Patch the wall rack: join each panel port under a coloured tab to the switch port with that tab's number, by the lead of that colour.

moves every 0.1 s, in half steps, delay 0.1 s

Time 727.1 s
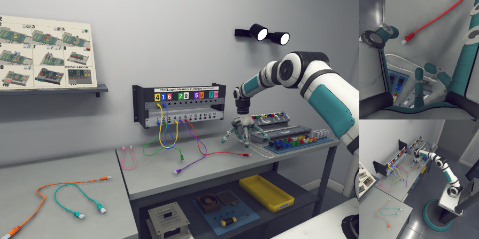C516 R589596484513599498513500599056t500429646i612463629m511515632r489515633l387464629e590504388

Rt500503500
Rt500505500
Rt500505500
Rt500504500
Rt500503500
hold
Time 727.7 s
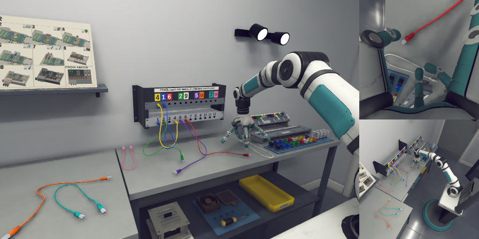C516 R589596484513599498513500599052t500436646i613463629m511515632r489515633l387463629e590504388

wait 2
Rt500499500
Ri496501502l505502504
Ri486505511l517506513
Ri485505511l518506513
Ri487504509l518506511
Rl519506510
Rl520506508
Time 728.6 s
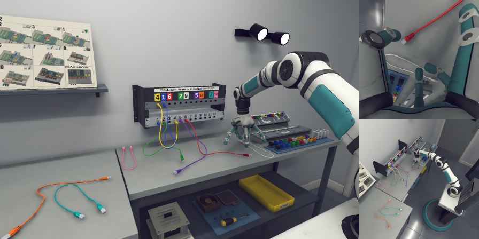C516 R589596484513599498513500599052t500435646i597468640m511515632r489515633l407470643e590504388

Rl520506507
Rl520506505
Rl521507504
Rl521507502
Rl521507501
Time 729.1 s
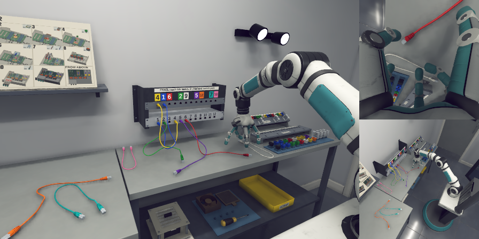C516 R589596484513599498513500599052t500435646i595469641m511515632r489515633l437480652e590504388

Rl520507499
Rl520506498
Ri489504505l520506496
Ri482506508l519506495
Ri480507508l519506494
